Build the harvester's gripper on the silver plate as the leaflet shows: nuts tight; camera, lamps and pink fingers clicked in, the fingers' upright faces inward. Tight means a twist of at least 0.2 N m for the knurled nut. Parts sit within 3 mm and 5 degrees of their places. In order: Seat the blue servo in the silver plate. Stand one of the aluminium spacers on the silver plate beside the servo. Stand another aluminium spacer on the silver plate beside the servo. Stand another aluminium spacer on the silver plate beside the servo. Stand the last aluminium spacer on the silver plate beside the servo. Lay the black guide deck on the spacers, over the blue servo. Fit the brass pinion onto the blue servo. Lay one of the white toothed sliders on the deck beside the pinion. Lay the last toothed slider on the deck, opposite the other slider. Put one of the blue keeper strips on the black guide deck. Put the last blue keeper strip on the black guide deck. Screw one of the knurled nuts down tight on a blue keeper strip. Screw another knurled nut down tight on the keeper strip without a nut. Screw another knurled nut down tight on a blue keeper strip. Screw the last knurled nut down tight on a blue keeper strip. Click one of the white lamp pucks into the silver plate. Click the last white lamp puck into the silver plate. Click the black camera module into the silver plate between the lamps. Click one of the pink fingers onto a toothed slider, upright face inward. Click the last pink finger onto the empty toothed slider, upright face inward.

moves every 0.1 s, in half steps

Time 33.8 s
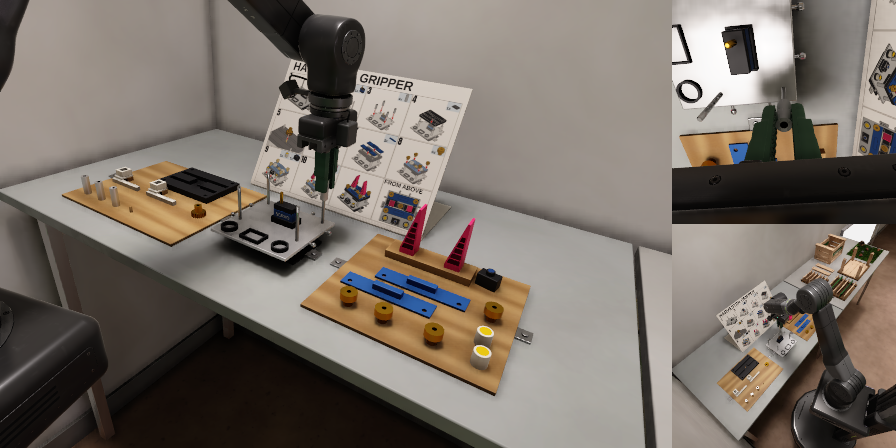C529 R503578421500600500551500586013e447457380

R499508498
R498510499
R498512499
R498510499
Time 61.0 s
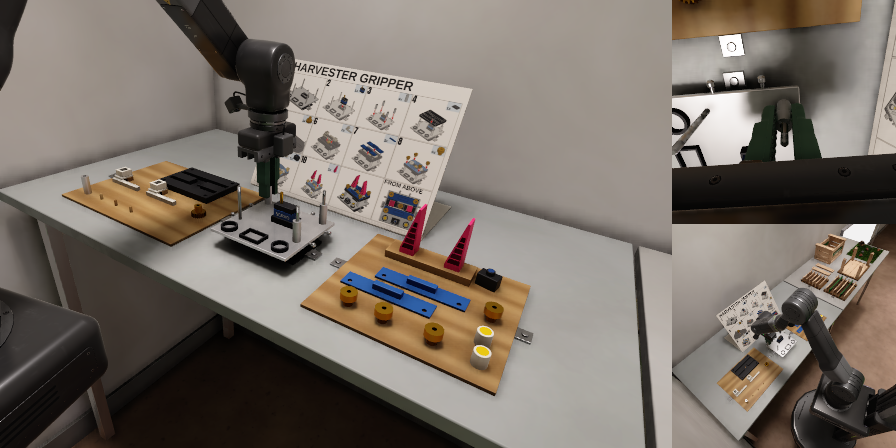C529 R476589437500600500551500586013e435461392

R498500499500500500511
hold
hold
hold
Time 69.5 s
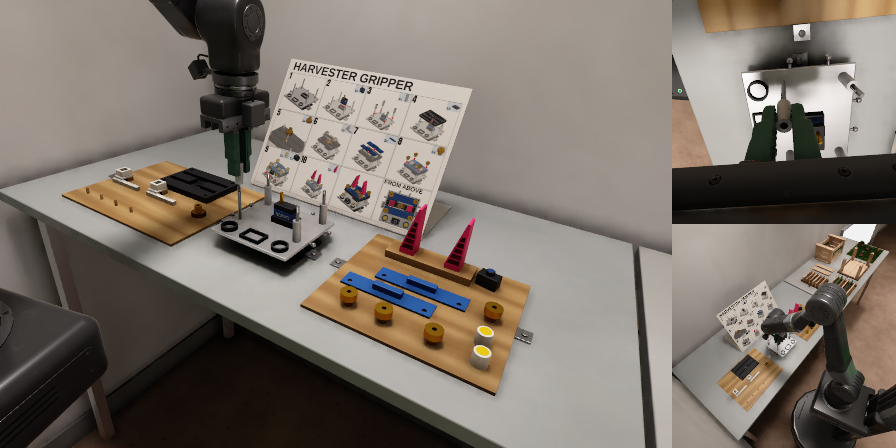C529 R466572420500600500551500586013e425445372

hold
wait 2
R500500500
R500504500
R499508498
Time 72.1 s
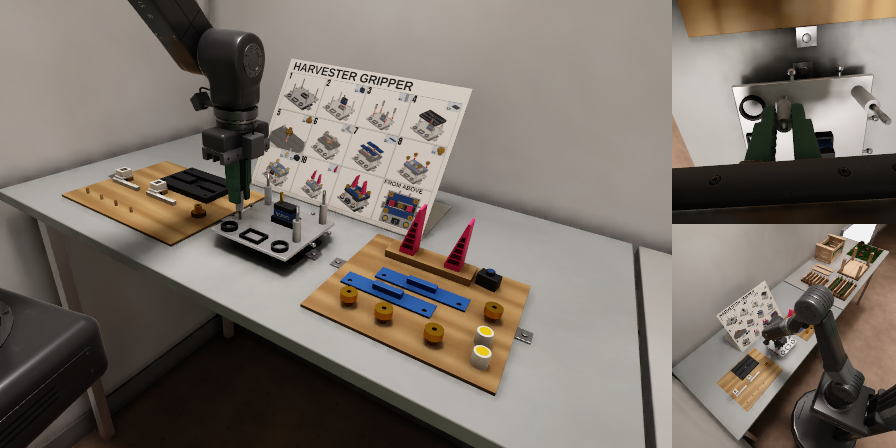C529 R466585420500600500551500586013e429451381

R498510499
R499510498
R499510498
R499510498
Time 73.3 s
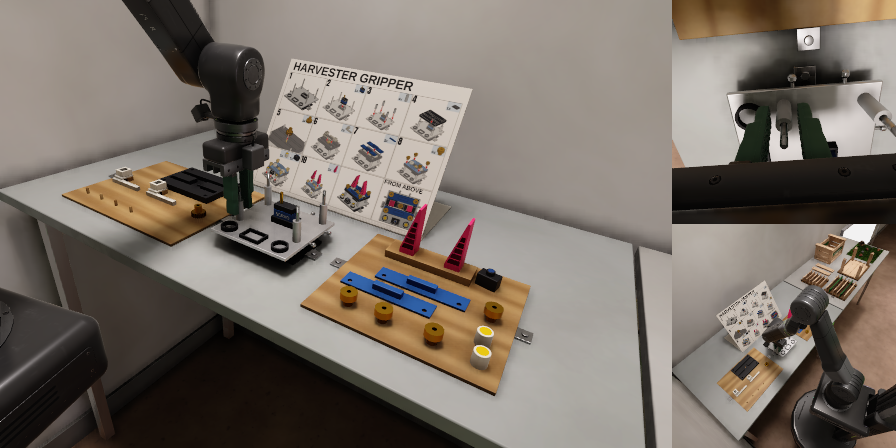C529 R466590420500600500551500586024e430453384

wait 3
R501482498
R501462498500500500540
R498446499502500501540
R494442505500500500540
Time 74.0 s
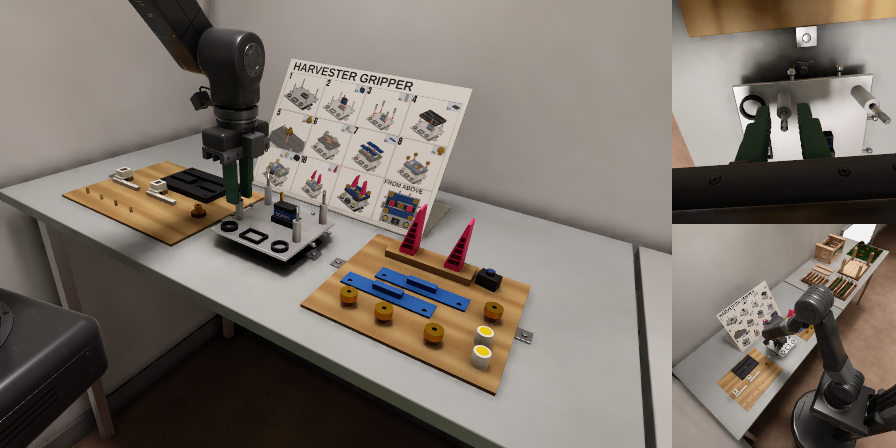C529 R466583420500600500551500586024e428450380

R483454520500500500540
R471474539500500500540
R457494560500500500540
R448508576500500500540
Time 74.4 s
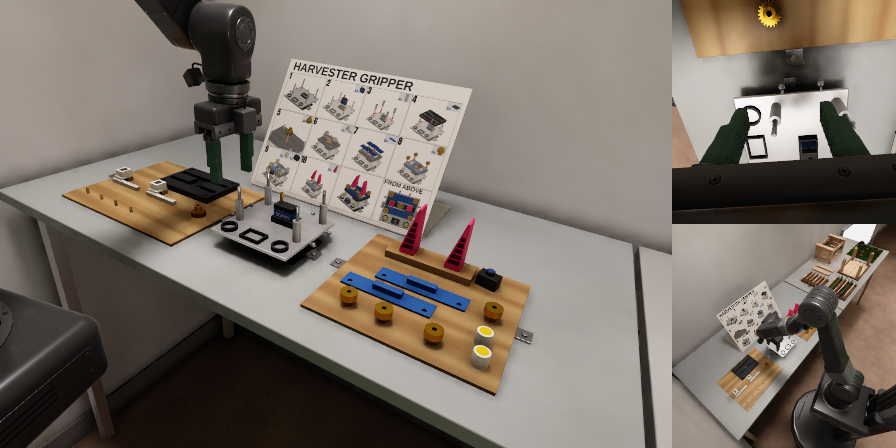C529 R460577428500600500551500586064e423448379

R442520581500500500540
R443526579500500500540
R443532577500500500540
R445534577502500501523
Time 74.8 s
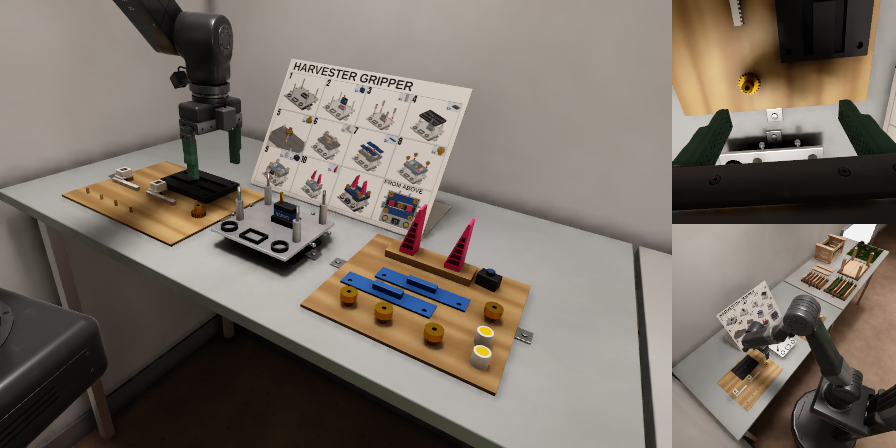C529 R448582446501600499551500586104e418455391

R448536576
R449536570
R454536561
R463534552
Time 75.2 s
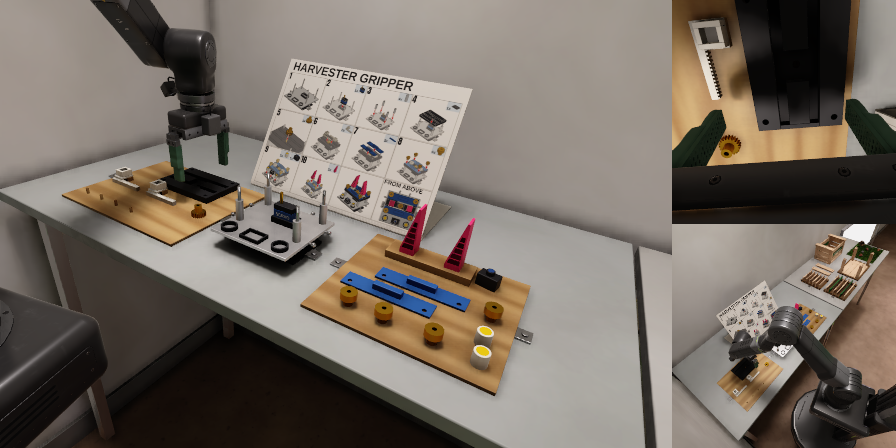C529 R438590461500600500551500586110e413464403

R474530536
R482526524
R493514510
hold
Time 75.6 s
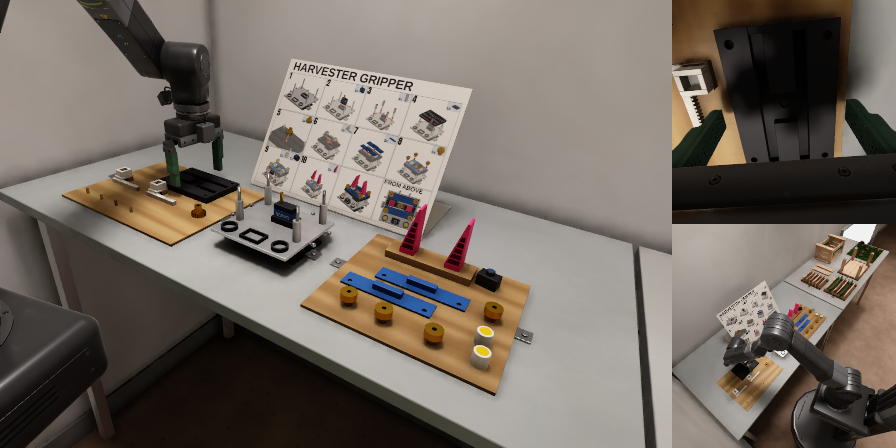C529 R433596467500600500551500586110e411469408

hold
hold
hold
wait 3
R501508498
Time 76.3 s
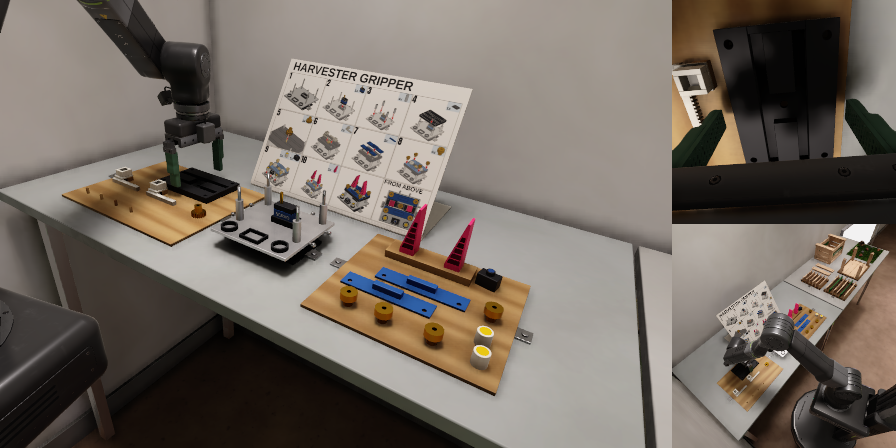C529 R434596467500600500551500586110e411469408

R501518498
R501522498
R499520498
R499514498
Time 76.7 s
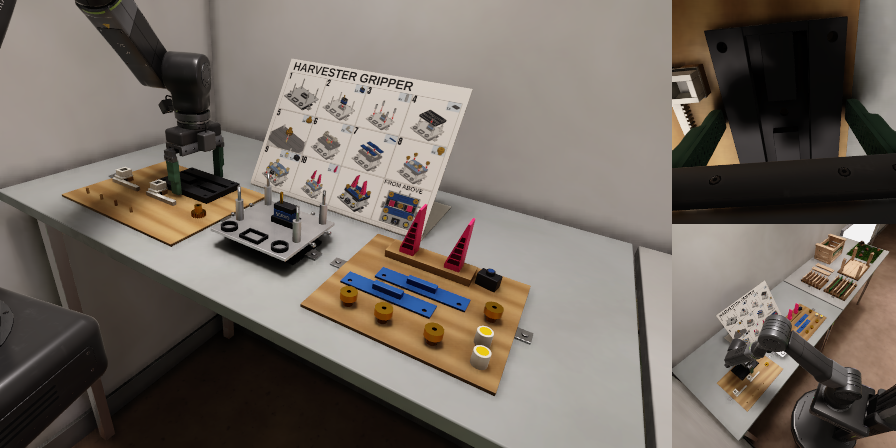C529 R434601467500600500551500586110e411471410

R501506498
R501502498
hold
R500498500500500500460
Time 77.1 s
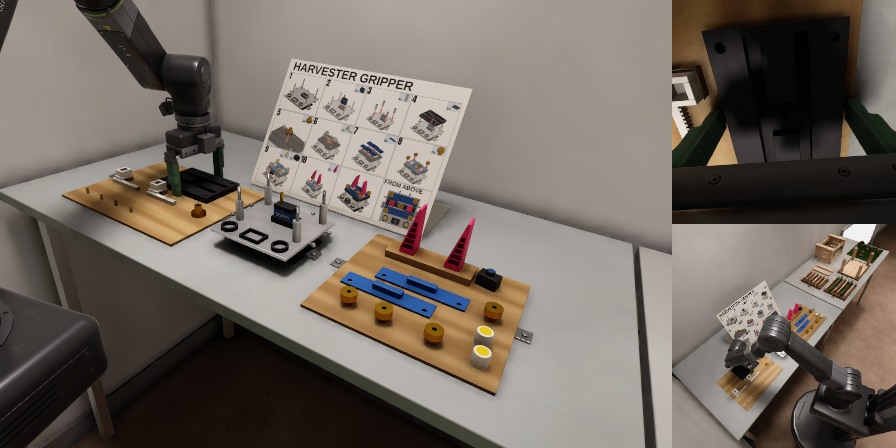C529 R434601467500600500551500586110e411472411

R500498500500500500460
R501498498500500500460
hold
R501498498500500500460
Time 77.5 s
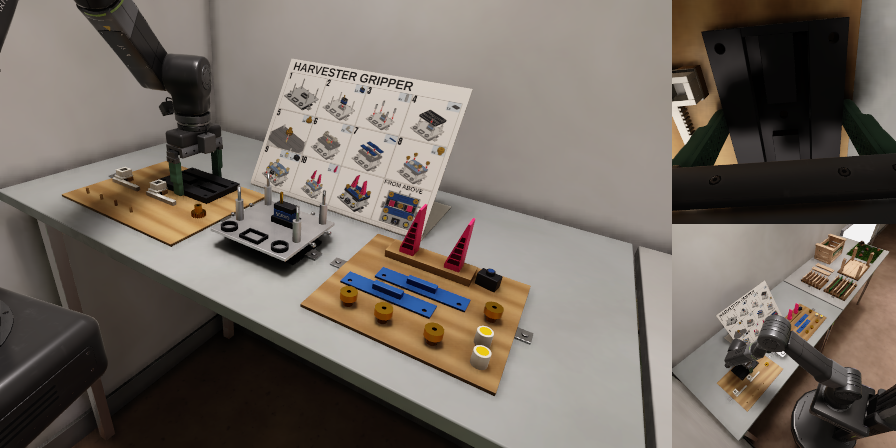C529 R434601467500600500551500586100e411472411

R501498498500500500490
R499498498500500500490
R499498498500500500490
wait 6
R501480498
R504458495
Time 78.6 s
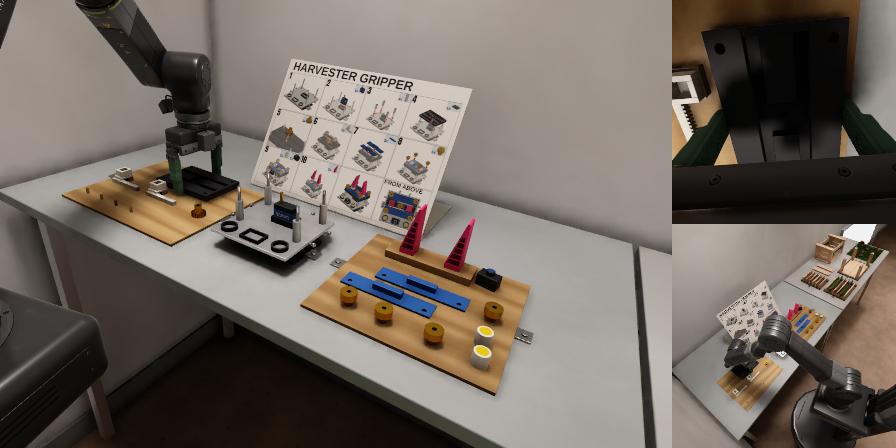C529 R434599467500600500551500586100e411471410

R512438487
R524426476
R543424463
R555430450
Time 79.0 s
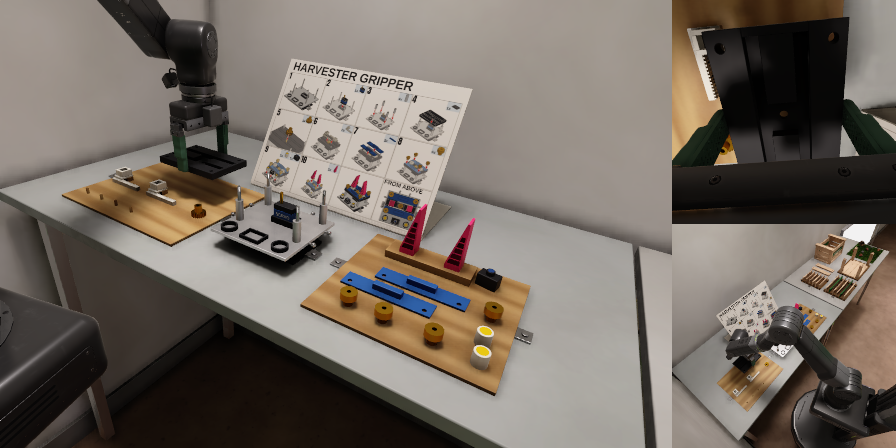C529 R440584461500600500551500586100e413462401

R565442438
R570452434
R575464431
R576474429
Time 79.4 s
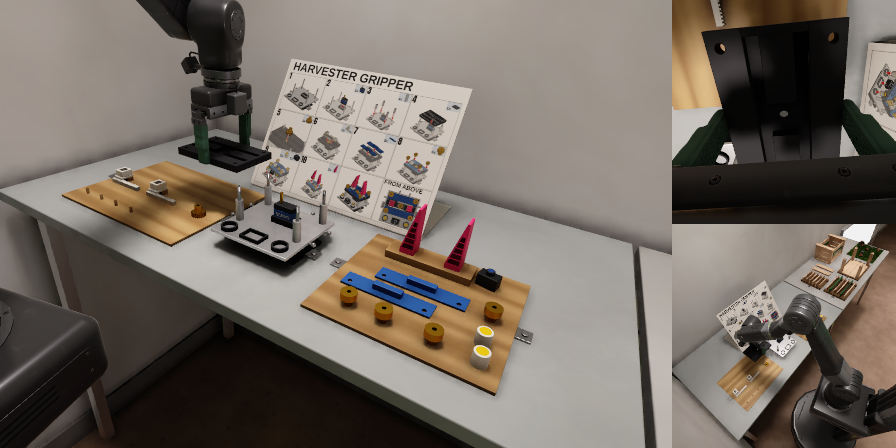C529 R456575447500600500551500586100e420454389

R577480427
R577486427
R577492427
R575498431
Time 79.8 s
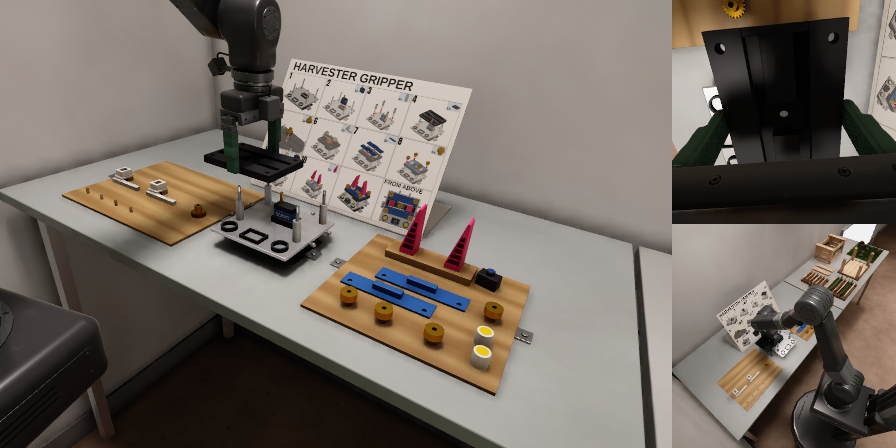C529 R472573432500600500551500586100e428451381

R567502437
R556508446
R542512458
R528516471
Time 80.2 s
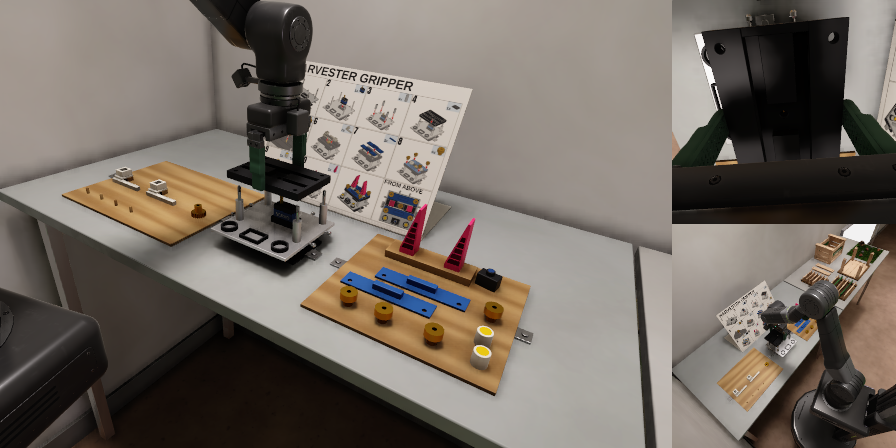C529 R484575422500600500551500586100e435451377

R513510485
hold
hold
hold
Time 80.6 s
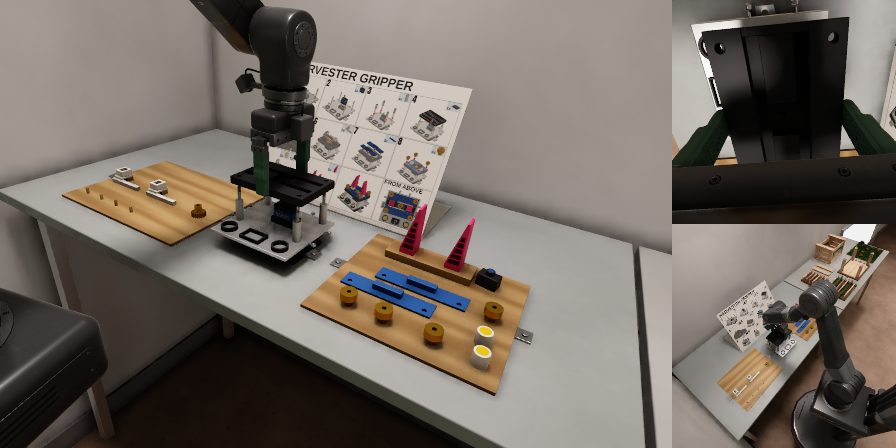C529 R485576420500600500551500586100e436451377

hold
hold
hold
R496498499
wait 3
R498498499
R498500499
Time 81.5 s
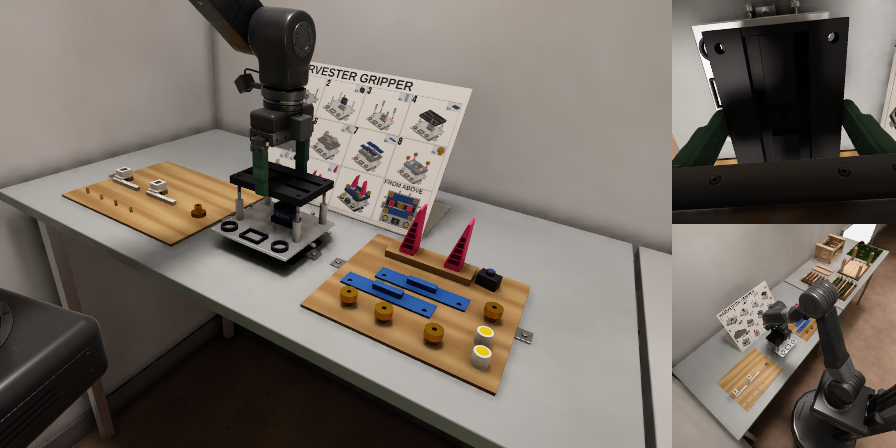C529 R485576421500600500551500586100e436451378

R498504499
R498506499
R498508499
R499510498
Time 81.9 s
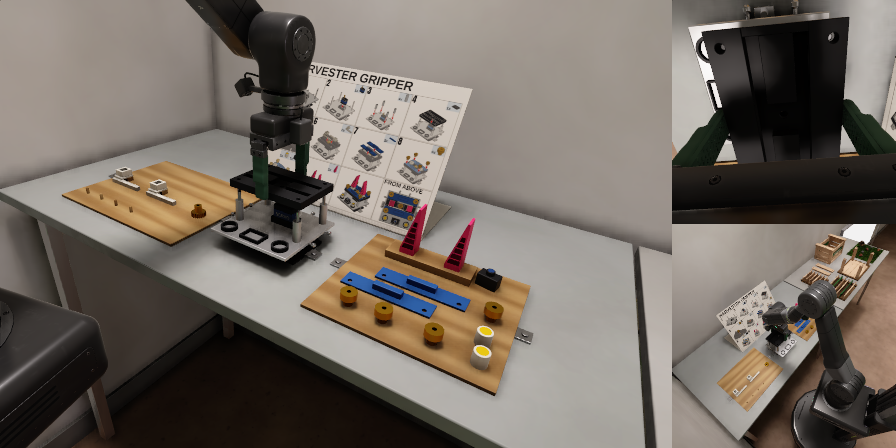C529 R485578421500600500551500586100e437452378

R499510498
R499510498
R498510499
R498508499
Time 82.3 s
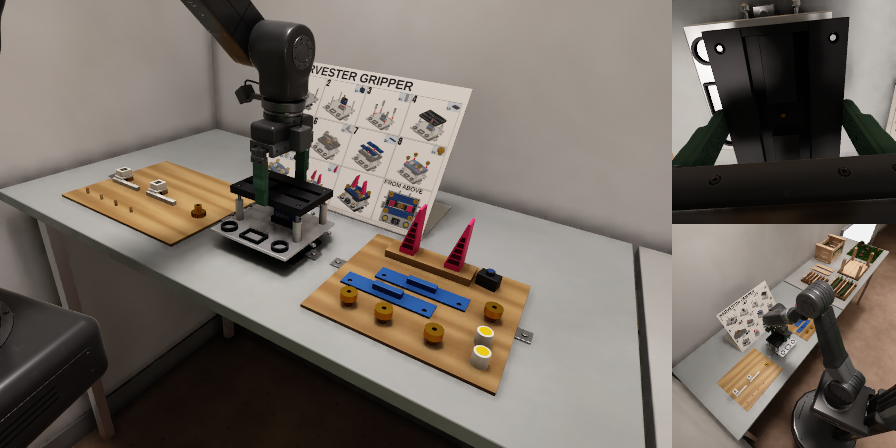C529 R485581421500600500551500586100e438453380

R499508498
R499508498
R499510498
R498510499
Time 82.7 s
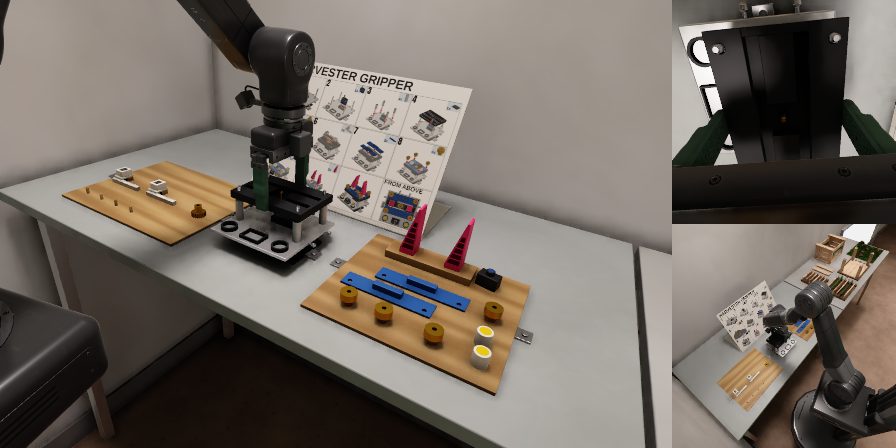C529 R485583421500600500551500586100e438454381

R498508499
hold
hold
hold
R499498498500500500511
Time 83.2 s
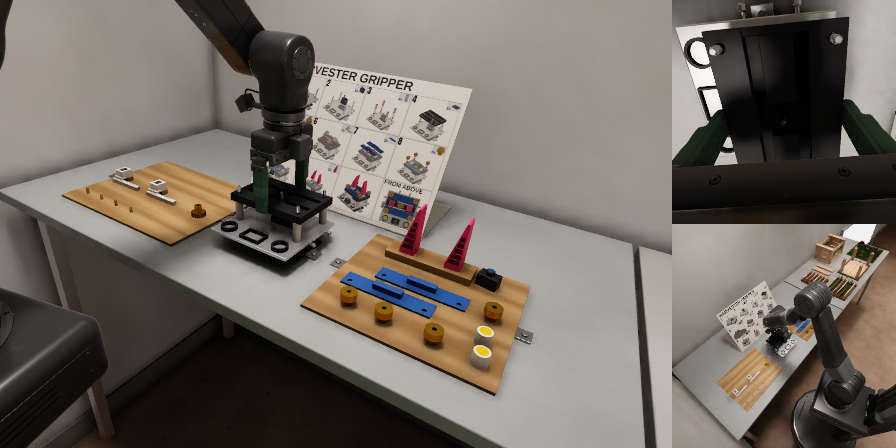C529 R485584421500600500551500586100e439455382

hold
hold
hold
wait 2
R498500499
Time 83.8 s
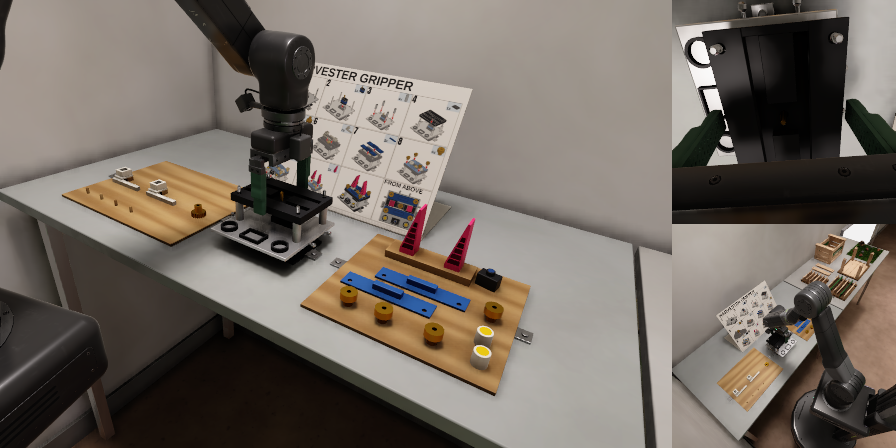C529 R485584421500600500551500586110e439455382

hold
hold
hold
R496480499500500500460
R489464501500500500460
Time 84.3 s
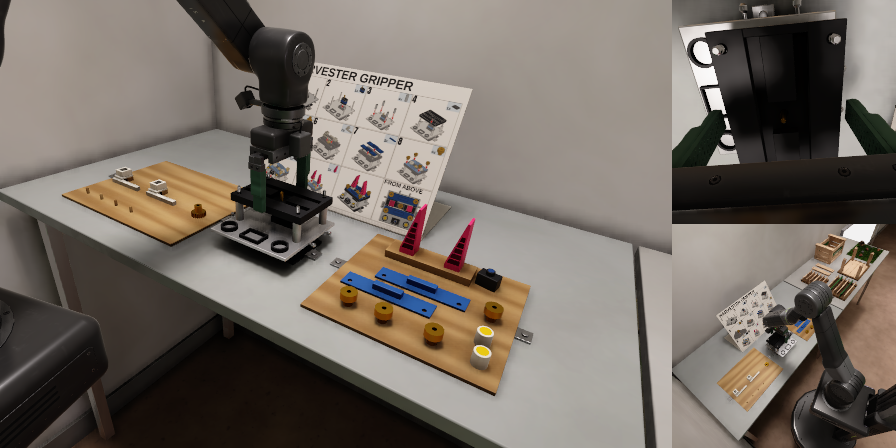C529 R484582421500600500551500586109e438454381

R466458508501500498460
R442464518500500500460
R419474526500500500460
R405486532500500500472
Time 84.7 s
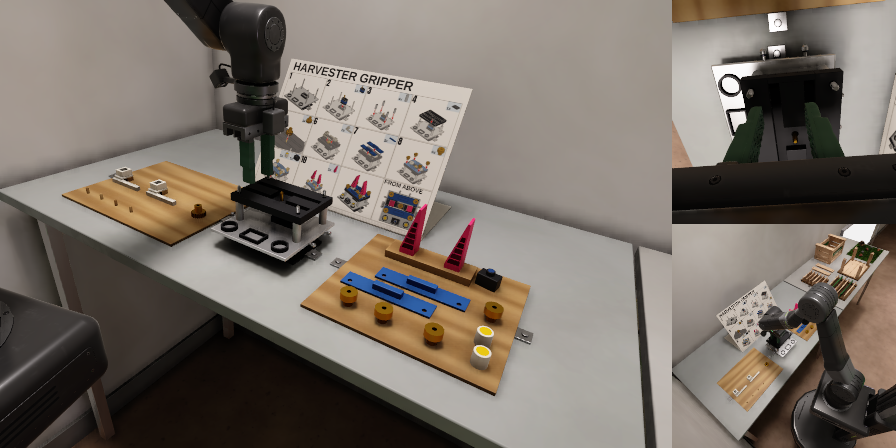C529 R471575425501600500551500586030e430450378

R398500532
R400512532
R405528530
R412542528
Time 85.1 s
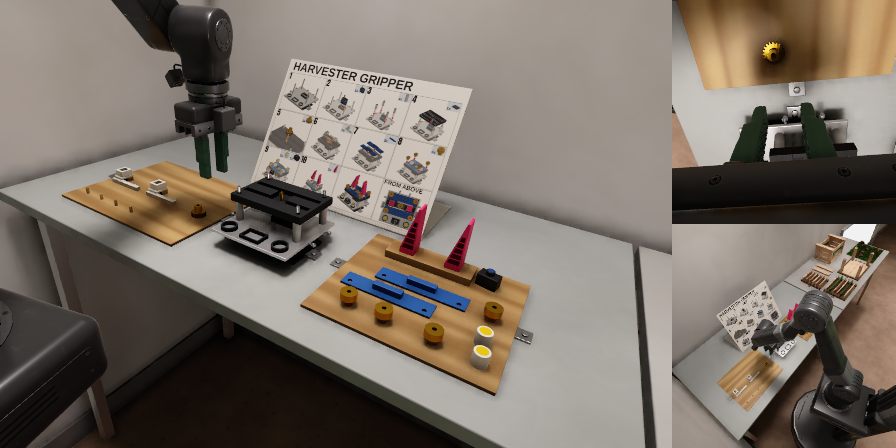C529 R450580432501600500551500586030e419449381

R436554518
R461560511
R484554504
R494542500
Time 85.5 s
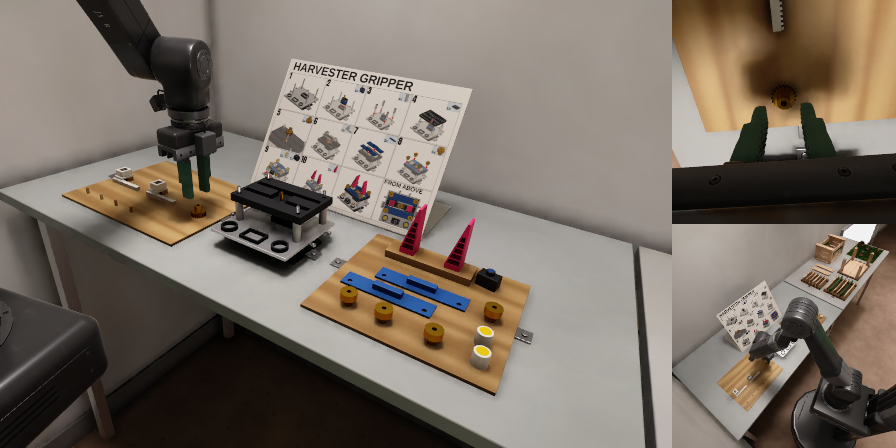C529 R443592435501600500551500586030e416455391

R499524498
hold
hold
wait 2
R501498498
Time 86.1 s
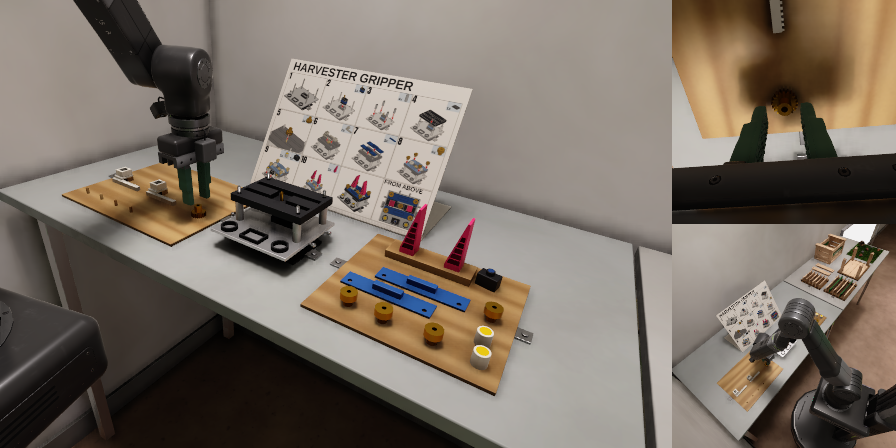C529 R443594435500600500551500586030e417456393

R502498499
hold
R501500498
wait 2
R499508498
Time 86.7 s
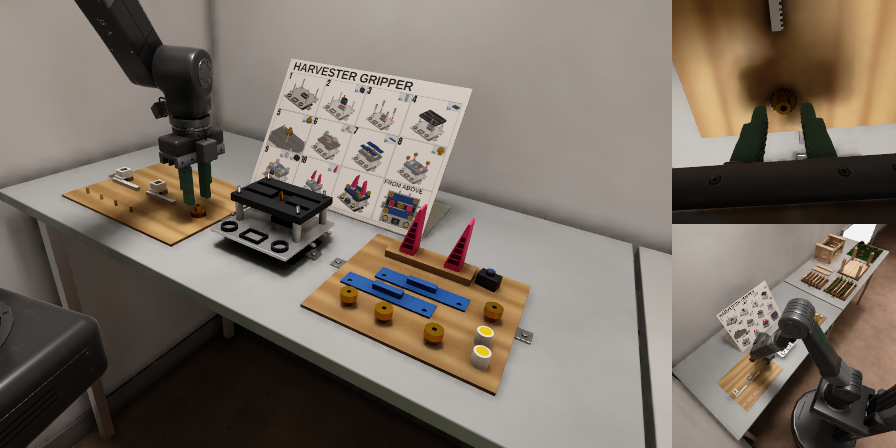C529 R443594435500600500551500586030e417456393

R499518498
R499522498
R501518498
R501512498
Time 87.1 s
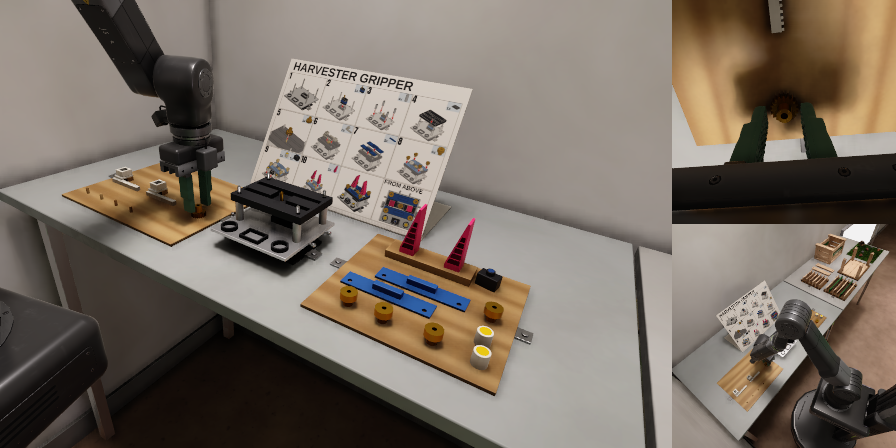C529 R443598435500600500551500586030e418459396

R499506498
R498502499
hold
hold
